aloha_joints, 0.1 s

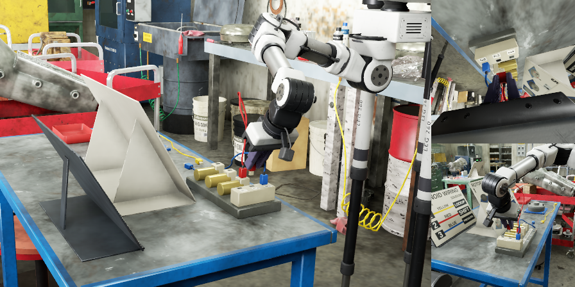R joints 2 111 -110 86 -80 106 -19, 714 226 123, 9 -57 -81, 99 11 4, 15. Torso joints 683. Base. Camera 1314 1380 527, -38 -88 -27, -92 39 3
[0.030, 1.930, -1.923, 1.497, -1.402, 1.847, -0.329, 0.14, 0.683, 0.000, 0.000, 0.000]

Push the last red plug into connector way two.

[0.026, 1.913, -1.936, 1.499, -1.406, 1.847, -0.340, 0.07, 0.683, 0.000, 0.000, 0.000]
